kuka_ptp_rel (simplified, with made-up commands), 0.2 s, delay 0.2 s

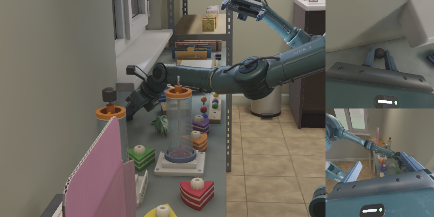R joints 43 32 -9 92 -59 87 -68, 468 -146 305, -7 99 -7, 95 9 30, 110. L joints 64 11 -59 40 -139 42 20, 755 134 19, 69 -14 -71, -18 -98 2, 28. Torso joints 328. Camera 115 1322 483, 38 -87 -32, -92 -39 -4

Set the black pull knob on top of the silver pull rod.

L: PTP_REL {A1 -0.10, A2 1.82, A3 0.01, A4 3.78, A5 -0.66, A6 2.09, A7 1.73}
L: GRIP(21.9)
